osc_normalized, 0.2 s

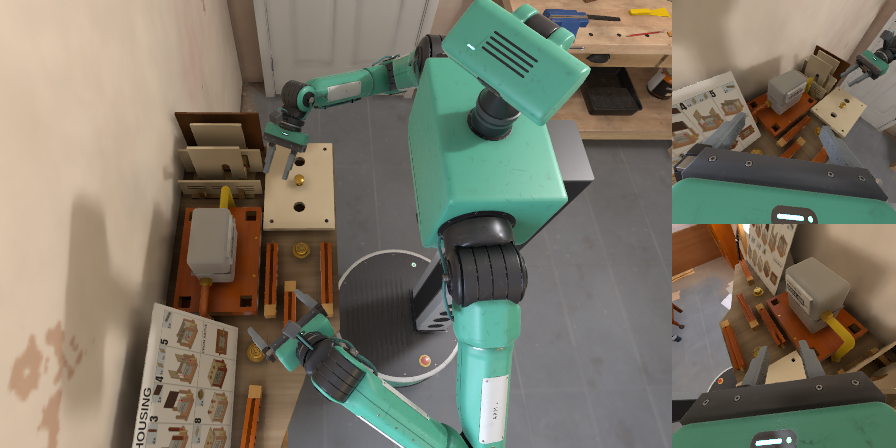R 464 -164 245, 31 71 -63, 92 -38 2, 44. L 442 261 372, 55 -65 -53, -77 -64 0, 110. Base. Camera 371 506 1283, -6 -44 -90, -100 3 5

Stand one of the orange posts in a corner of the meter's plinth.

[0.040, 0.176, -0.232, -0.024, 0.009, 0.155, 0.20, 0.001, 0.002, -0.001, 0.000, 0.000, 0.000, -1.00, 0.000, 0.000, 0.000]
